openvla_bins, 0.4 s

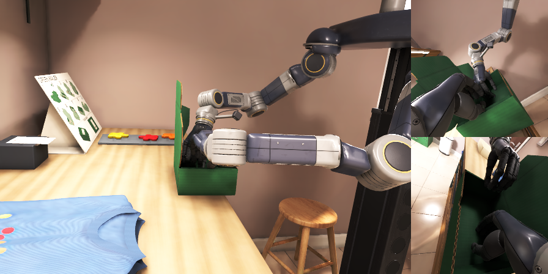R -15 100 930, -7 96 25, -29 22 -93, 26, tips 15 26 124, 21 68 125, 4 67 125, -12 68 121, -27 70 109. L 10 66 786, -18 64 75, 12 77 -63, 13, tips 16 -37 122, 21 -65 125, 4 -65 125, -12 -66 121, -28 -68 109. Base. Camera 331, 7 -97 -23

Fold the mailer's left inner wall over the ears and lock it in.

128 128 128 128 128 128 83 128 128 128 128 128 128 129 128 128 128 128 128 128 128 128 128 129 128 128 128 128 78 128 134 128 128 128 128 128 128 128 128 128 128 128 128 128 128 128 128
